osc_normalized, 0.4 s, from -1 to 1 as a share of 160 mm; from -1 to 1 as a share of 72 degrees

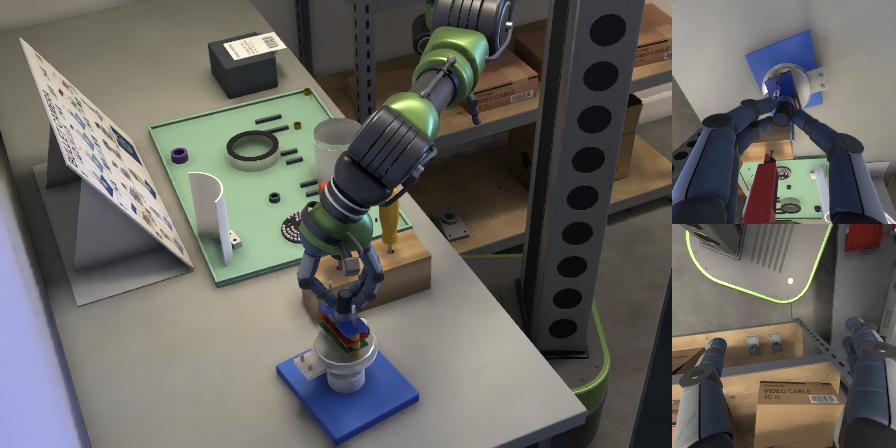R 116 -245 656, 6 15 -99, 91 40 12, 126, tips 0 -75 146, 12 74 147, -12 74 147. L 340 730 1039, -3 -1 -100, 98 17 -4, 16, tips 0 17 146, 12 -17 147, -12 -16 147. Base. Camera 298 1639 1902, 4 -77 -63, -100 -1 -4

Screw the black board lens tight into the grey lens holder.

[0.000, 0.000, 0.000, 0.000, 0.000, 0.000, -1.00, 0.000, 0.000, 0.000, 0.000, 0.000, 0.000, 0.000, 0.000, 0.000, -0.008, 0.009, 0.004, 0.008, -0.006, 0.415, 0.62, 0.000, 0.011, 0.002, 0.000, -0.011, 0.000, 0.000, -0.011, 0.000, 0.000, 0.000, 0.000]
